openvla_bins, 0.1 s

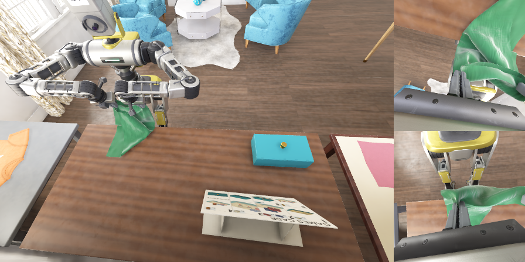R -451 -139 960, 9 20 98, 99 -11 -7, 4. L -298 -138 949, 9 20 98, -99 -4 10, 3. Base. Camera 1674, -6 -57 -82

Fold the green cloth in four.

129 123 138 126 128 128 0 129 124 137 125 129 128 12 128 128 128
